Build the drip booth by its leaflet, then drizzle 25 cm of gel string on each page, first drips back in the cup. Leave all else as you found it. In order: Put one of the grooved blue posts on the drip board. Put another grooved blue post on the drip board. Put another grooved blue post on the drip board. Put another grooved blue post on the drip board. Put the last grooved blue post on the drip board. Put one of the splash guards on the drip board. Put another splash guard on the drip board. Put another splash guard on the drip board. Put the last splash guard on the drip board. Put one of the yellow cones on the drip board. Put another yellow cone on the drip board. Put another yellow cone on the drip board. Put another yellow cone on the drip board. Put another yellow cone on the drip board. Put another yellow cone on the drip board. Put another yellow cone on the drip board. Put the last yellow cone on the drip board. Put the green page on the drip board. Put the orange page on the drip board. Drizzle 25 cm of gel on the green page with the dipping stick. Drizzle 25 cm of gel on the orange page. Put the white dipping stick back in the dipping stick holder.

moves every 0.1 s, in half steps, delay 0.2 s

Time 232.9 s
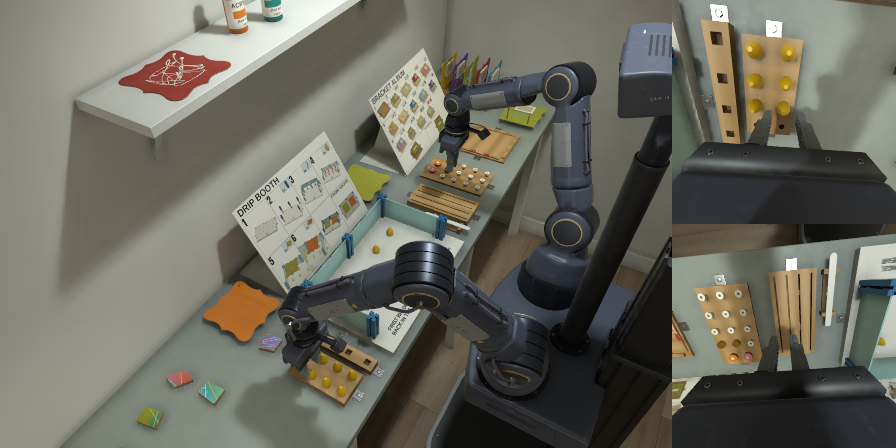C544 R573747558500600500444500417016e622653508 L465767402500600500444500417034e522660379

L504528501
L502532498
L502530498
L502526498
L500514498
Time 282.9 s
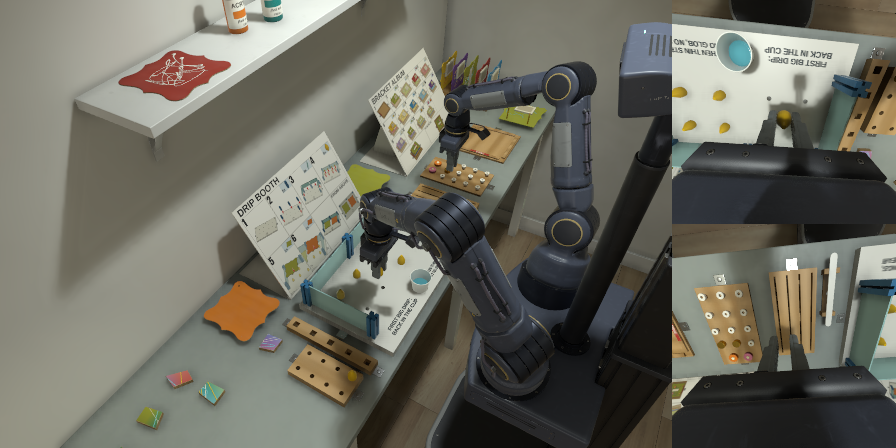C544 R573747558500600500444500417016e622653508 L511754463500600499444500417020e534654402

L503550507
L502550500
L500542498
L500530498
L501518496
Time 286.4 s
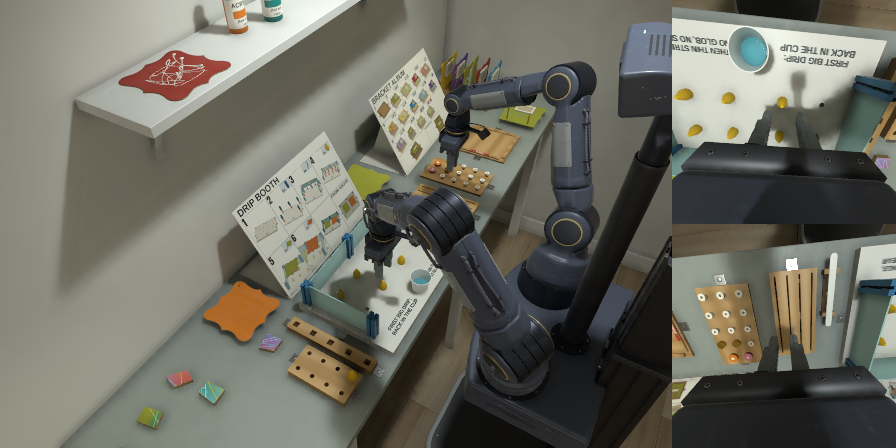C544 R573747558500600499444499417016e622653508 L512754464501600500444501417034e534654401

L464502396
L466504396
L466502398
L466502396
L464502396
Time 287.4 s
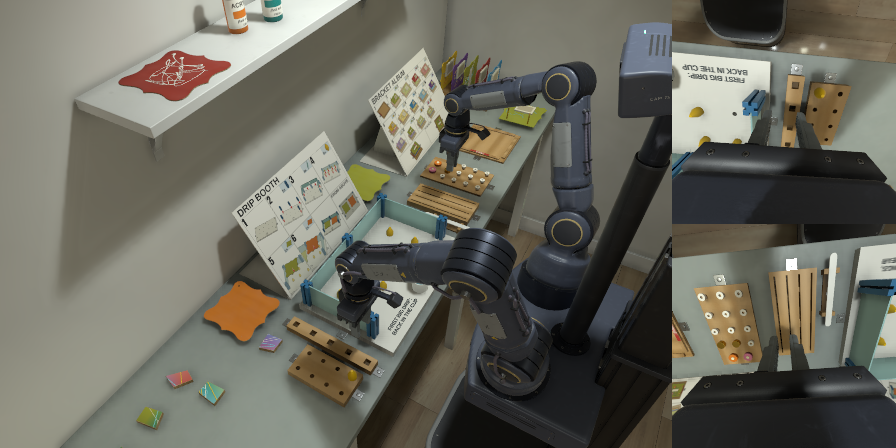C544 R573747558500600500444499417016e622653508 L494753413501600501444501417034e543649372

L482534445
L490540468
L496544483
L499538492
L501528496
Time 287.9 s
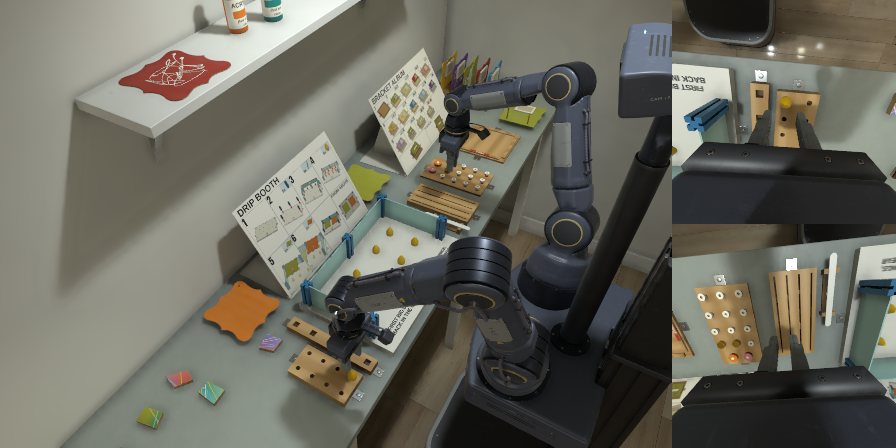C544 R573747558500600500444500417016e622653508 L490762401500600501444501417034e539651371

L500516498
L502510500
L502506500
hold
L500500498
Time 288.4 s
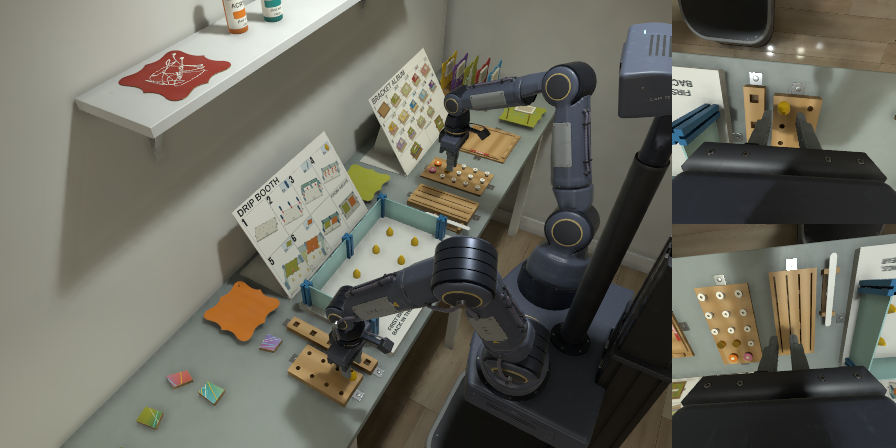C544 R573747558500600500444500417016e622653508 L489767401500600500444500417034e536652372

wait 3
L502508500
L502520500
L502530498
L502532498
L502530500
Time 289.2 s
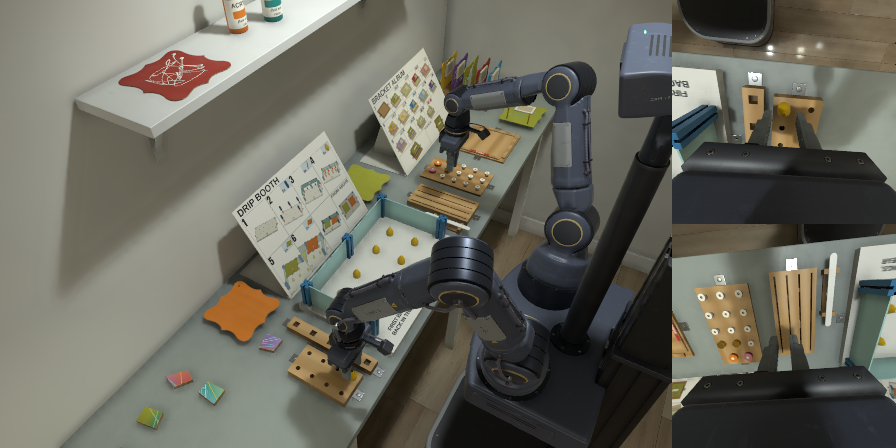C544 R573747558500600500444500417016e622653508 L489770401500600500444500417034e533653374

L502526500
hold
L502504498
hold
L500500498498500500466
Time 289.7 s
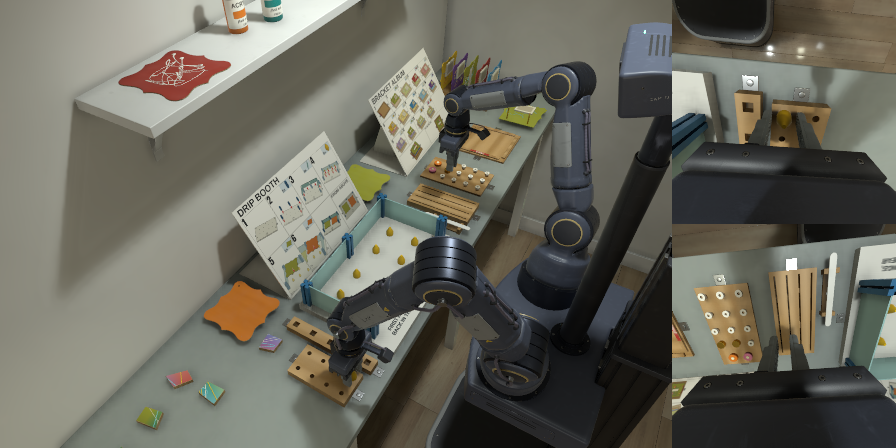C544 R573747558500600500444500417016e622653508 L490776401500600500444500417034e530655376

hold
L500498500
hold
hold
hold
hold
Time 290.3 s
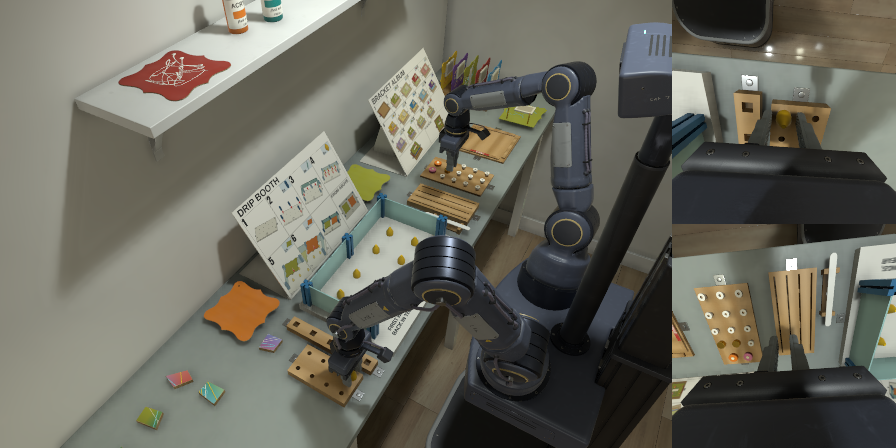C544 R573747558500600500444500417016e622653508 L489776401500600499444500417034e529655376

hold
hold
hold
L502476498
L502452498
L502424502
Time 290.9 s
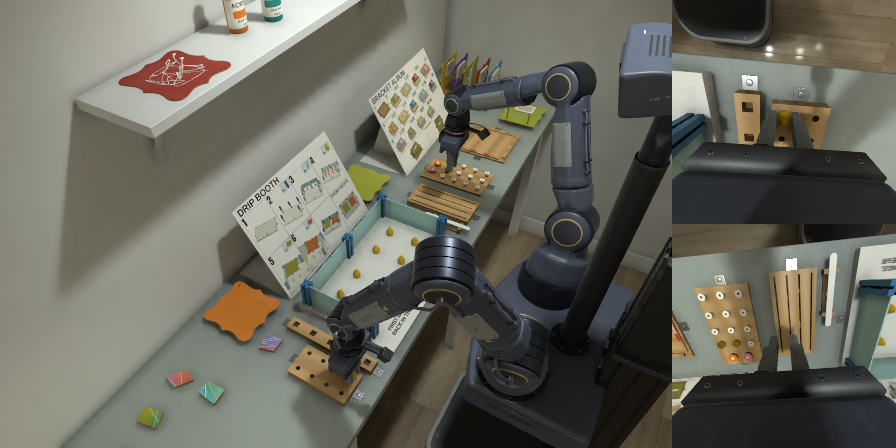C544 R573747558500600500444500417016e622653508 L489775401501600499444500417020e531655376

L503408510
L510408532
L514420557
L521446582
L524472596
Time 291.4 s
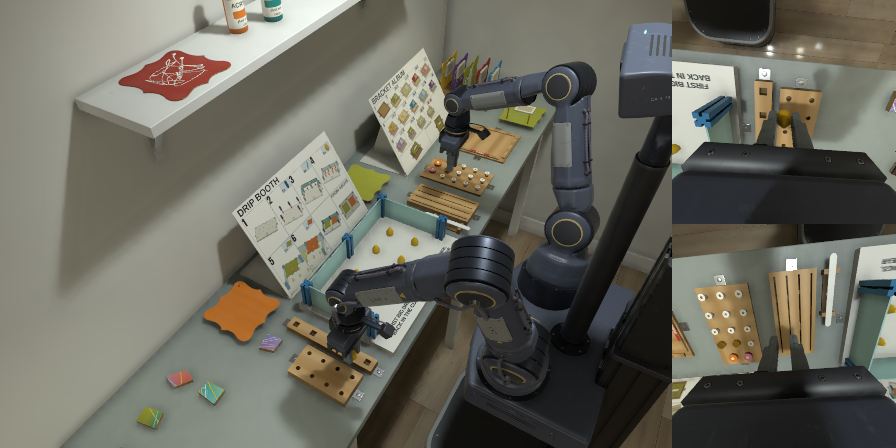C544 R573747557500600500444500417016e622653508 L491754407500600500444500417020e543649370

L526492603
L526498603
L526500603
L526502601
L521512590
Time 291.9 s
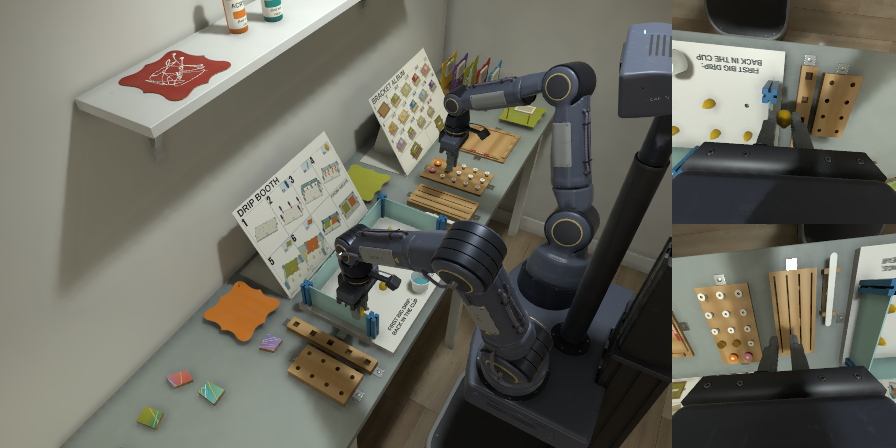C544 R573747558500600500444500417016e622653508 L497751433500600499444499417020e538650381

L518522571
L512534546
L506544525
L503550508
L502550500
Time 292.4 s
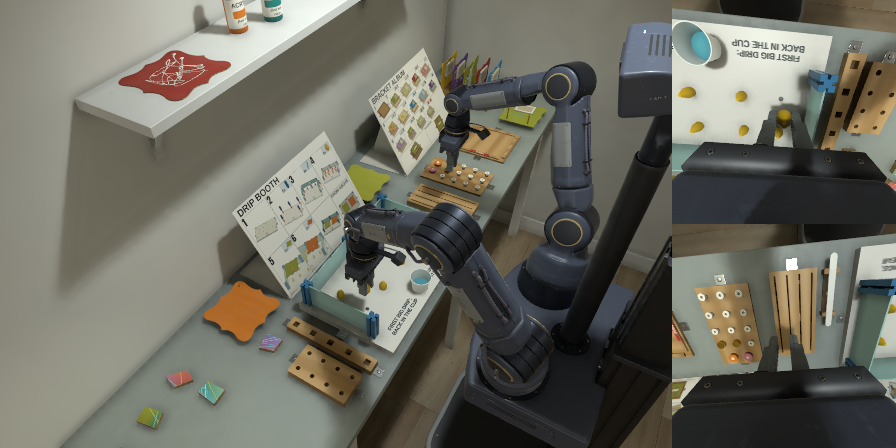C544 R573747558500600500444500417016e622653508 L501758450500600499444500417020e532654394

L502546498
L502540498
L502528498
L500518498
L500510498
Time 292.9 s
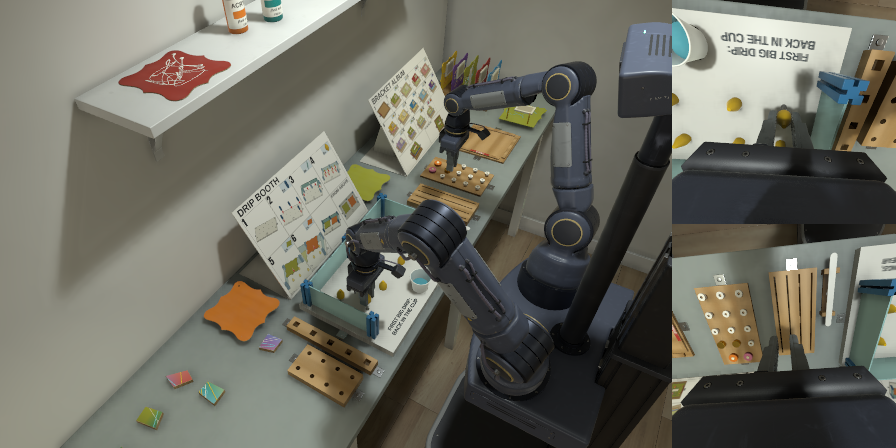C544 R573747558500600500444500417016e622653508 L501769450501600499444500417020e528657399

L500506498
L500502498
hold
hold
L502504498
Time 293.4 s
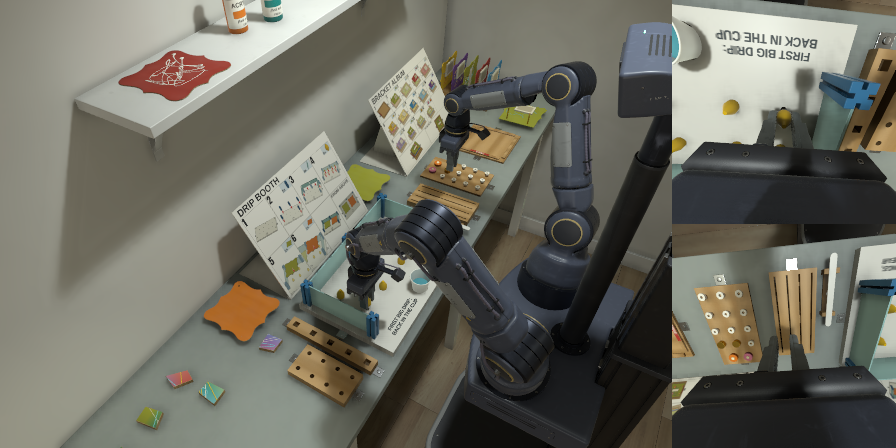C544 R573747558500600500444499417016e622653508 L501771450500600499444500417020e527658400

L502510498
L502512498500498500500
L500510498
L500510498
L502512498
L502516498
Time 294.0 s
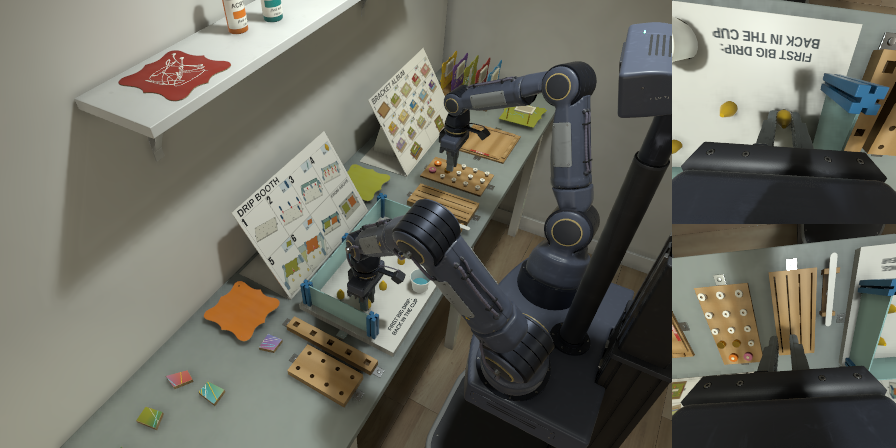C544 R573747558500600500444500417016e622653508 L501773450500600499445500417020e526659401

L500518498
L500512498
hold
hold
L502502498500500500514
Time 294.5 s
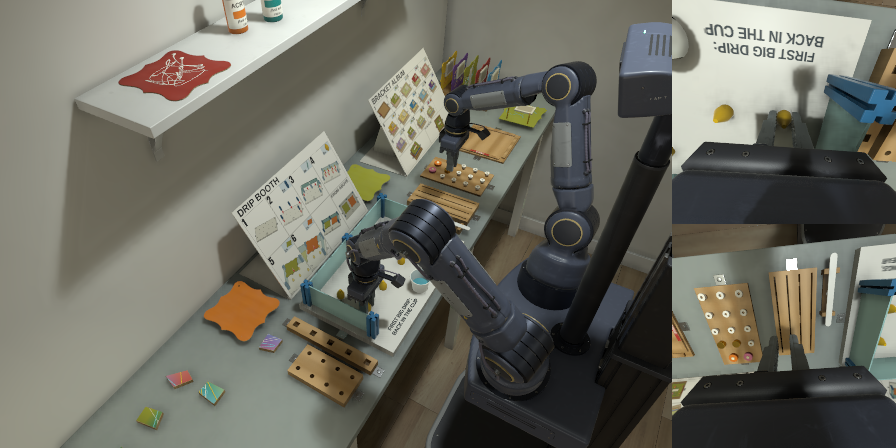C544 R573747558500600500444499417016e622652508 L501776450500600499445500417020e525660403

hold
hold
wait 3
L500488498
L500472498
L500448498
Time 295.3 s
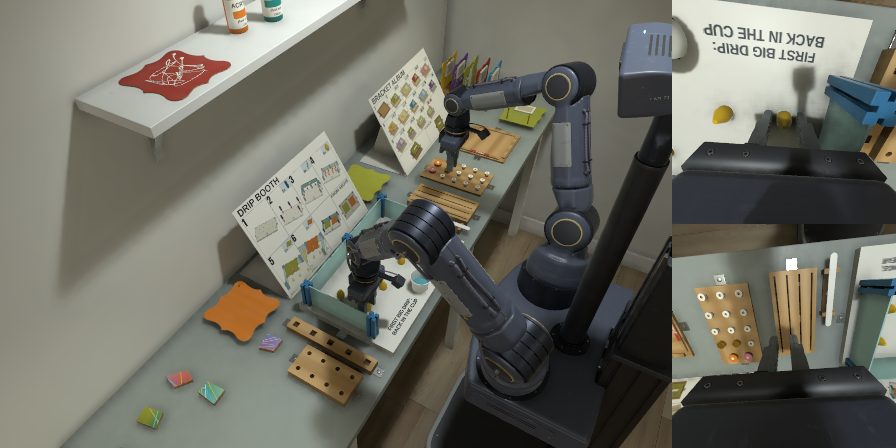C544 R573747558500600500444500417016e622653508 L501777450501600499445500417034e525660403

L502428498
L502418498
L500416500
L500430500
L500450498
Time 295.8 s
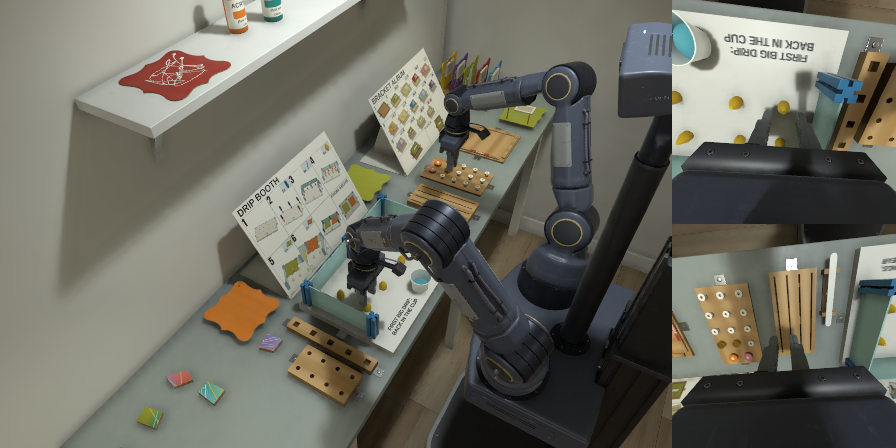C544 R573747558500600500444499417016e622653508 L501761450500600500445500417034e532654394

L502470498
L502484498
hold
L500500498
hold
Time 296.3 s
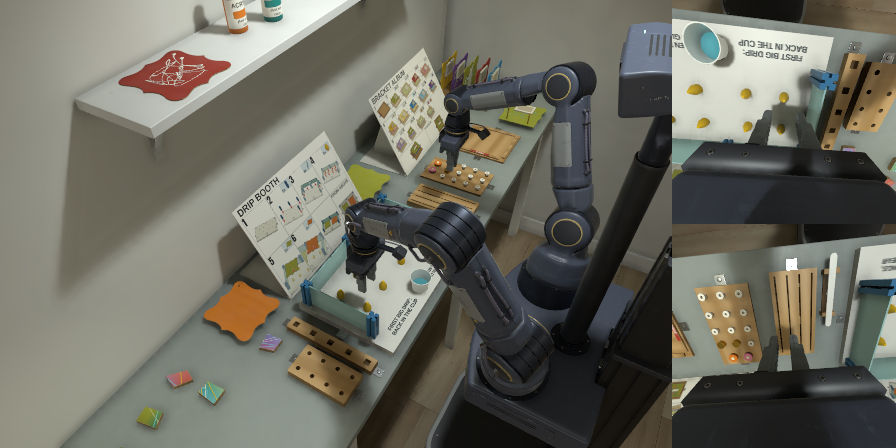C544 R573747558500600500444499417016e622653508 L501751450500600500445500417034e534652392

hold
hold
L500500498
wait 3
B496500500
B484500500
B468500500
B454500500
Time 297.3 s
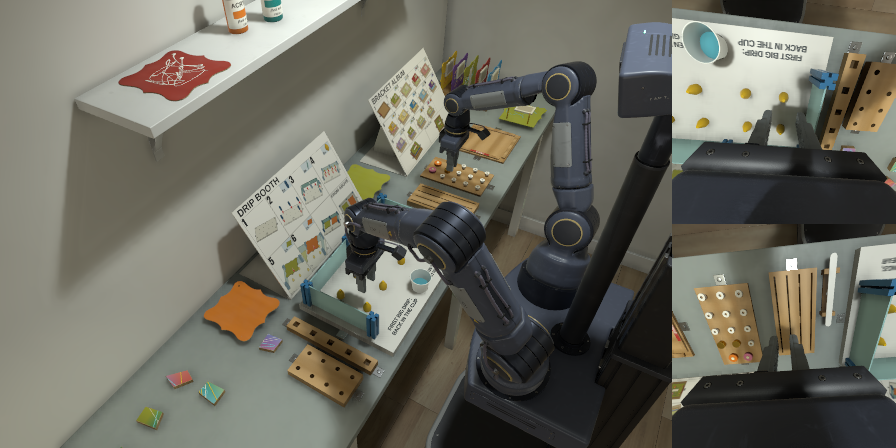C544 R573747557500600499444500417016e624652507 L502752450501600499445500417034e536652390

B449500500
B453500501
B462500501
B480500500
hold
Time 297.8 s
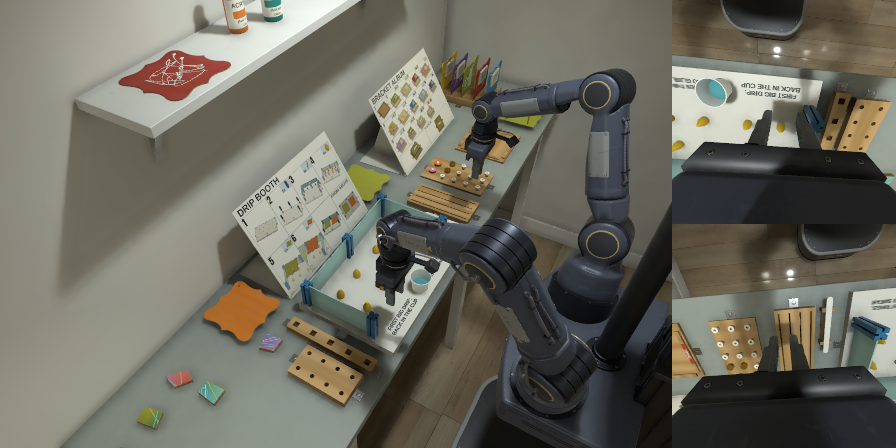C544 R593747544500600500444500417016e643653494 L521751436500600500445500417034e555652377

hold
hold
hold
R503496496502498500540 L503496496500500500540
R494498501506494501540 L490488497500502502540
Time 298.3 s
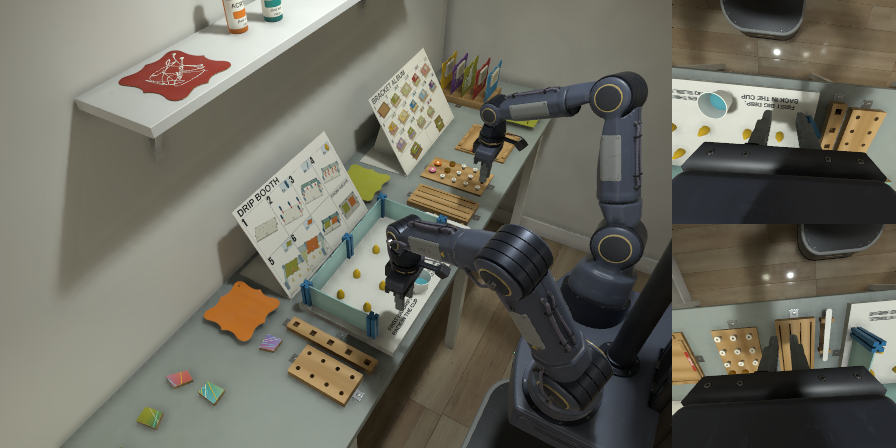C544 R595747543500600499444499417016e644653493 L523752435501600499445500417034e556652377

R483498506510488501540 L478482499499506504540
R472496510516480504540 L466484497499516510540
R464496513521472505540 L458490498498526516540
R462496515523470505540 L450494497497532518540
R458496514525470506540 L442494498497534520528
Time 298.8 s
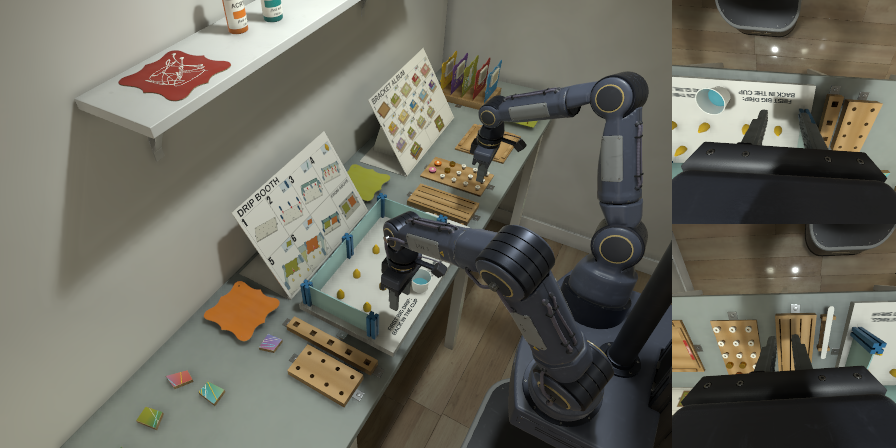C544 R591747544498600508453506412036e644652492 L518749434496600499439496421060e556652376

R458494514525470506538 L436496497495534520500
R460494514525470506500 L438496497495532520500
R460494514523470505500 L438494497497532520500
R460494514525470506500 L438492497497534520500
R458494514525468506500 L437492499497534520500
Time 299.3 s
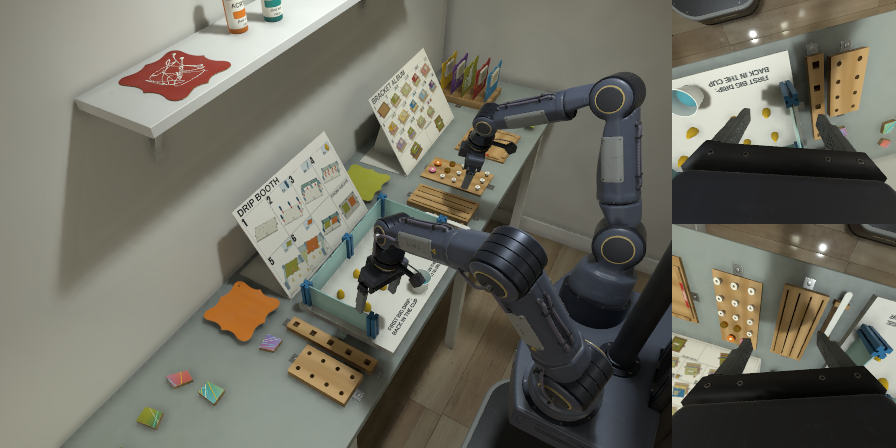C544 R580746549488595528478525406095e642652491 L502748434479598499420482443095e554654377

R458494514525468506500 L437492499497532520500
R458494514525470506500 L437494499497532520500
R458492512525470506500 L439494499497532520500
R458492512523470505500 L439492499497532520500
R458492512523470505500 L439492499495534520500
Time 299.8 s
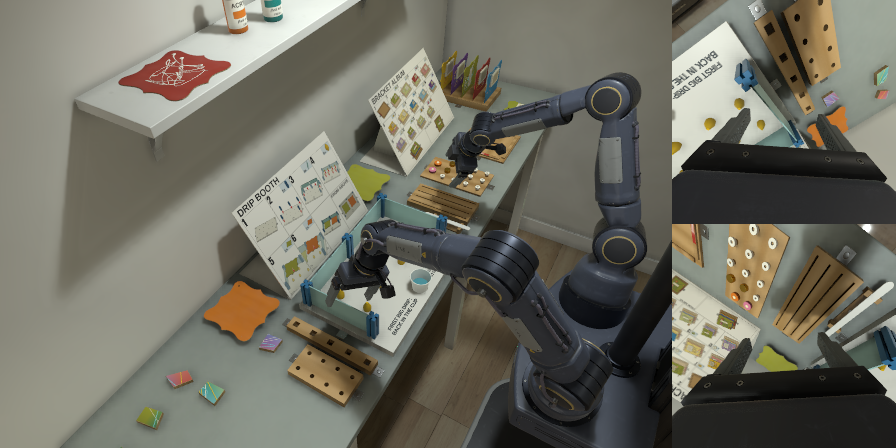C544 R569745553474586543502545411095e639652491 L486747435463593505411466469095e550656377

R458492512525470506500 L439492501495534520500
R458492510525470506500 L441492502497532520500
R458492510523470505500 L441492500497532520500
R458492510523470505500 L439492499497532520500
R458492512525470508500 L439492501497532518500
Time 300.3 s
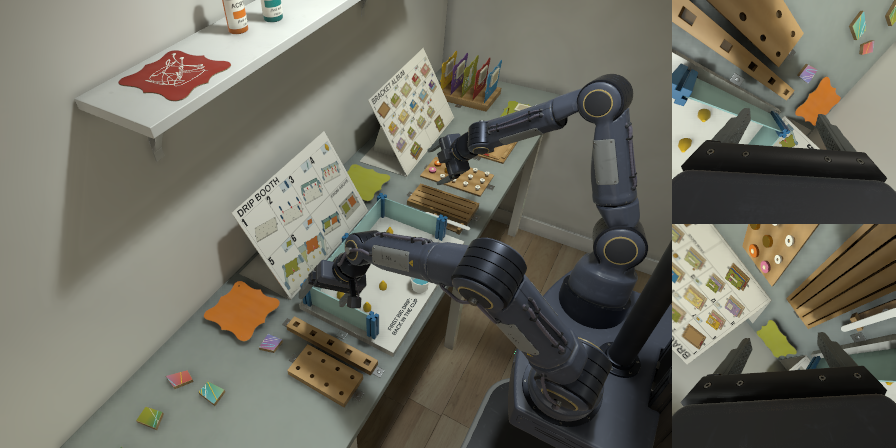C544 R557743556458575552523564427095e634653490 L470745435451586515413450497095e546659375

R458496510523470505500 L443492502497532518500
R460496508523470505500 L443494500497534520500
R464494509525470506500 L449494503497534520500
R467490507525470506500 L457496504497532520500
R468496512525472508500 L461498504499532520500
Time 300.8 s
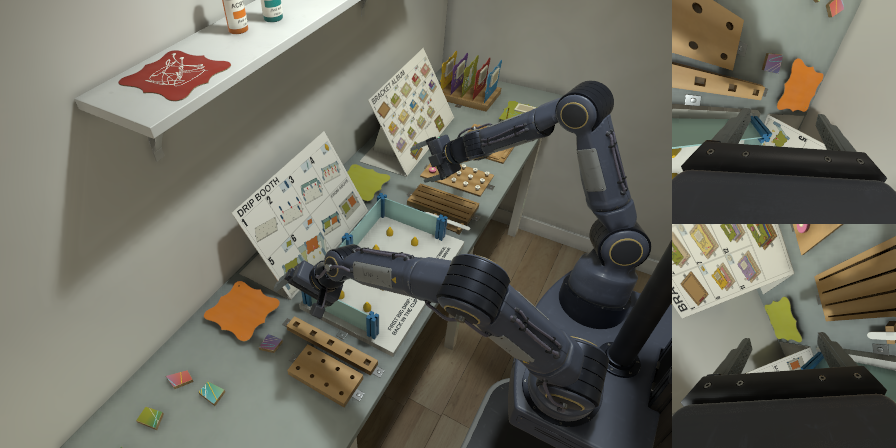C544 R546743559441561552537578450095e615656480 L454744436444578528426437524095e539664370

R455508520521478509500 L458508508503524523500
R439522528519484511500 L448516509508514527500
R434534535514492512500 L452524513514506528500
R440544536512498514500 L463528515517502525500
R446548535510502516500 L475532519519502525500e503510607
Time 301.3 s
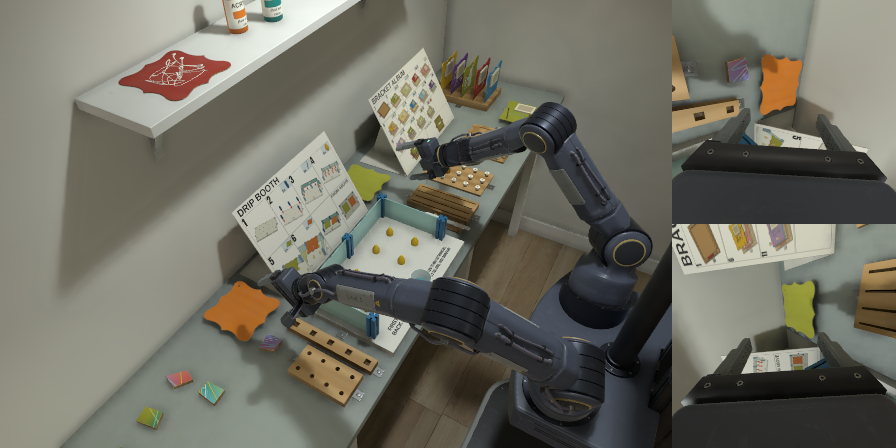C544 R533745564426547549539588474095e598668481 L442746438436564542447423535095e532671371

R453554534508502515500 L477534519520500529500e502524626
R464552527506500511500 L476530515518498531500e494540608
R480548515503500507500 L480528509515498524500e487546573
R493536505 L487528504510500516500
R500524500 L494534501505500509500
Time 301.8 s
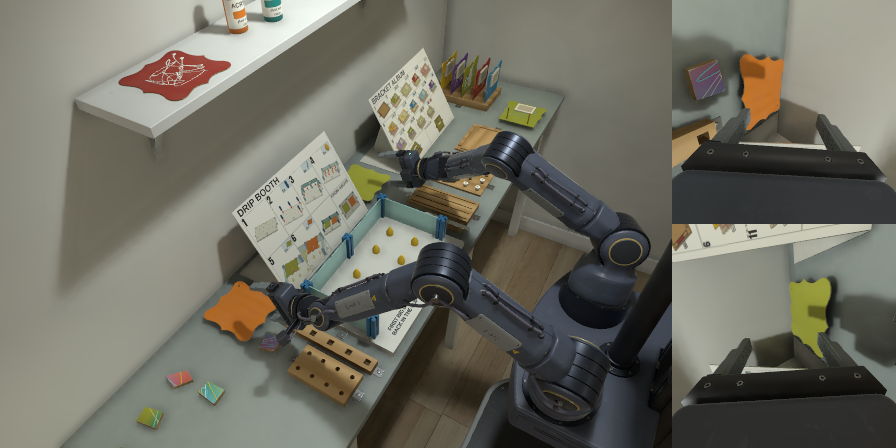C544 R520758572422535552529594481095e585687486 L434755442424540551467408522095e532677395

R502514498 L498532500
R504508501 L502524500
R504504501 L502514498
R502502500 L502510498
hold
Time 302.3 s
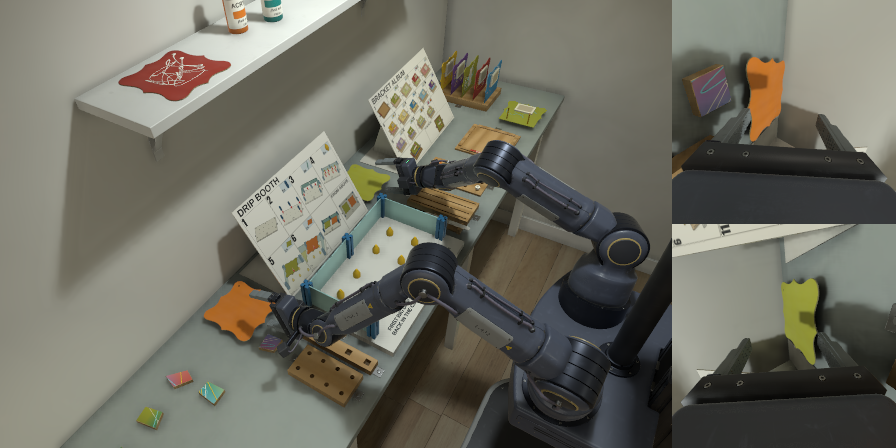C544 R520763573422534552528594481095e583690487 L433763443422534553472406519095e529684399

L502502500
hold
hold
hold
hold
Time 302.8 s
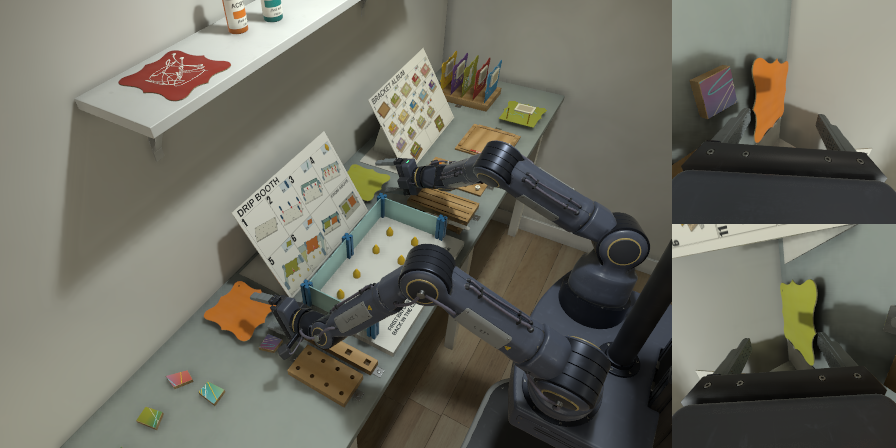C544 R520764573422534552528594481095e583691487 L433764443422534553472406519095e529684399

hold
L504496501
R504498501
L502496500
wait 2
R495512503
R491522509
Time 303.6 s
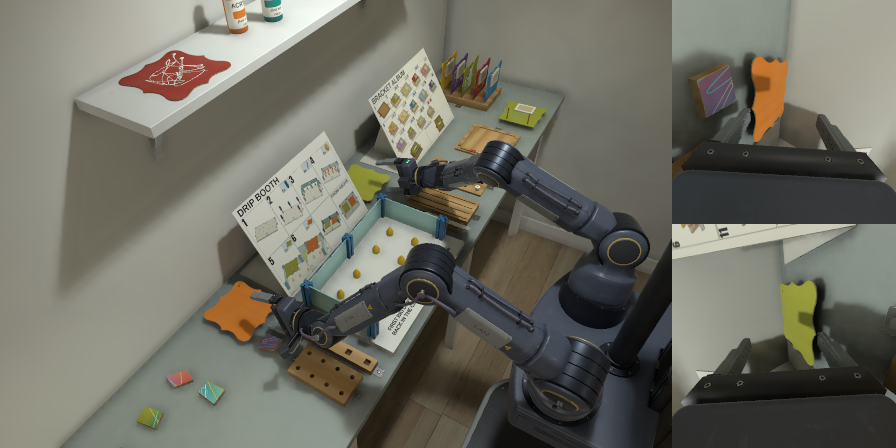C544 R520764573422534552528594481095e583691487 L433764443422534553472406519095e529684399

R484522514
R482510516
R480502515
R480498511500500500460
R491498505500500500460
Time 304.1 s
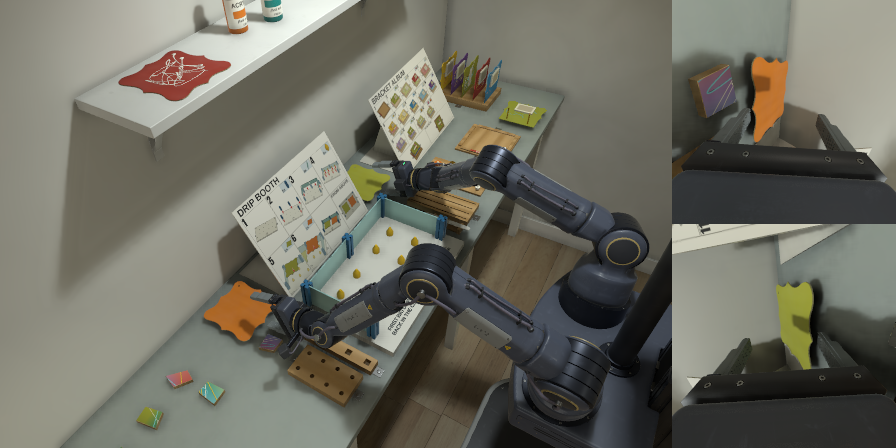C544 R516768576422534552529594481095e582696490 L433764443422534553472406519095e529684399

R502498498500500500460
R509498495
R507498495
R507498495
R507498495500500500460
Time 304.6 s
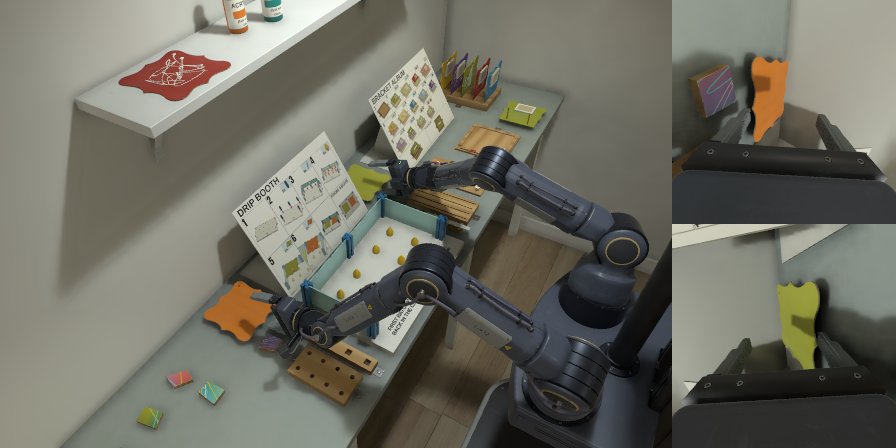C544 R515768577422535552529594481095e582697490 L433764443422534553472406519095e529684399

R509498495500500500460
R508498497500500500460
R505498497500500500460
R502498498500500500465
hold
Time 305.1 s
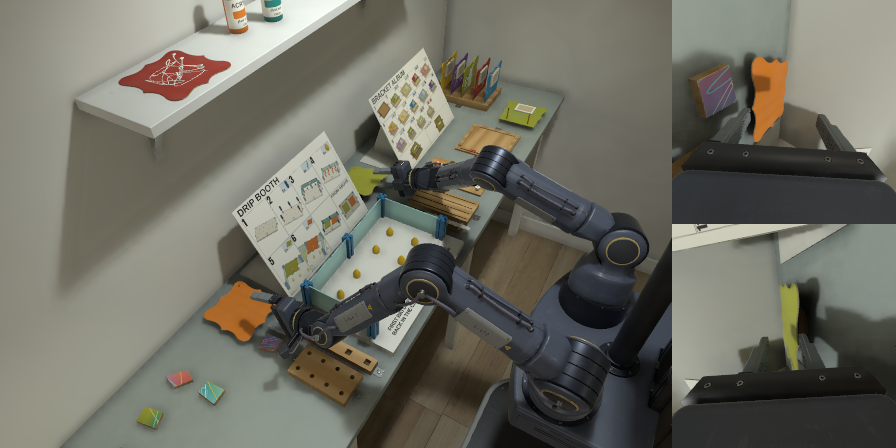C544 R517768576422535552529594481028e582696490 L433764443422534553472406519095e529684399

hold
hold
hold
hold
Re510494514
Re519488523
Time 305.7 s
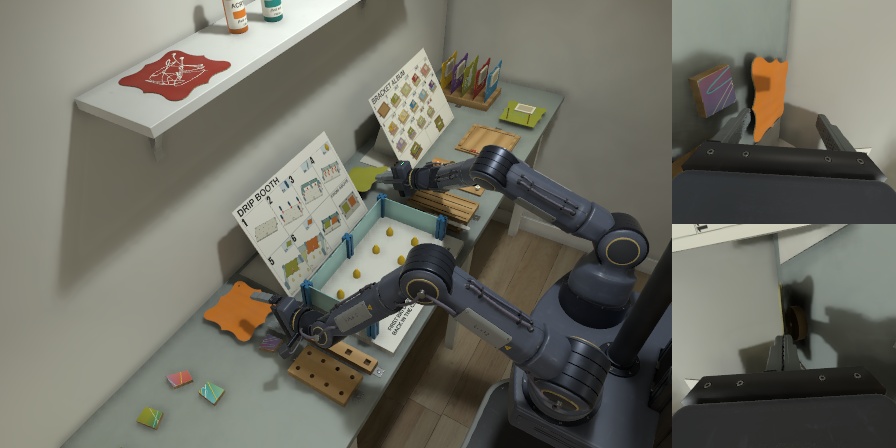C544 R517768576422535552529594481001e582696490 L433764443422534553472406519095e529684399

R506480499502500502500
R509454495503500505500
R512422490507500509500
R516402488506502511500
R534398477506502511500
